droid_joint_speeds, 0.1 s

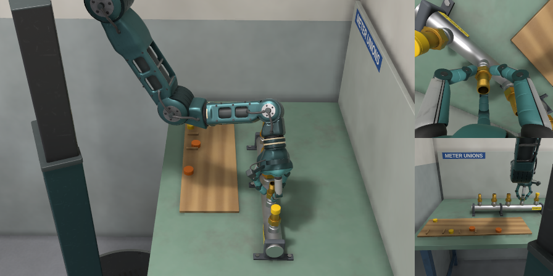R joints 34 22 79 -36 -85 -115, 421 -306 930, 1 1 -100, 20 98 1, 27, tips 0 -23 151, 18 10 151, -18 11 151. Torso joints 811. Base. Camera -158 -1288 1960, 29 75 -60, 93 -36 0

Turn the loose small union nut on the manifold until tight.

[-0.02, 0.06, -0.08, -0.06, -0.18, 0.29, 0.92, 0.000, -0.016, 0.010, 0.026, 0.018, 0.014, -0.024, 0.015, 0.013, 0.000, 0.000, 0.000, 0.00]
